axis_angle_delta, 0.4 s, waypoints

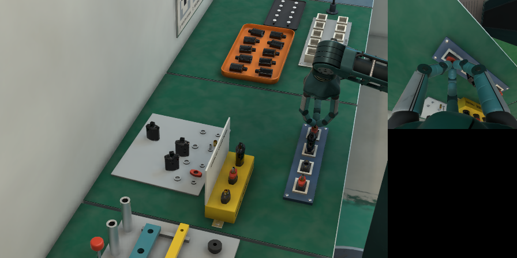R 219 81 60, 0 0 -100, -82 57 0, 3, tips 0 -10 152, 9 5 152, -8 5 153. Base. Camera -737 895 979, 71 -34 -62, -43 -90 0

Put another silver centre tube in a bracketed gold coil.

position: 0.0 0.0 -0.8; rotation: -0.64 -0.77 0.00 0.5; gripper: 0.0; thumb: 0.0 0.2 -0.1; index: -0.3 -0.2 -0.2; middle: 0.4 -0.2 -0.2
base: 0.0 0.0 0.0
